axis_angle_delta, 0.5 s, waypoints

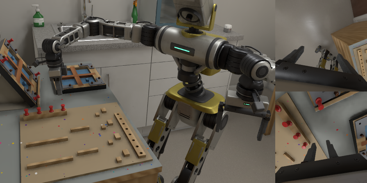R 442 -405 90, -8 6 -99, -63 -77 0, 34. L 330 370 204, 0 0 -100, 42 -91 0, 110. Base. Camera 1069 597 671, -68 -58 -45, -67 74 6

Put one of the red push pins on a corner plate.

right position: 3.5 6.6 0.1; rotation: 0.46 0.45 -0.77 3.1
left position: 0.0 0.0 0.0
base: 0.0 0.0 0.0
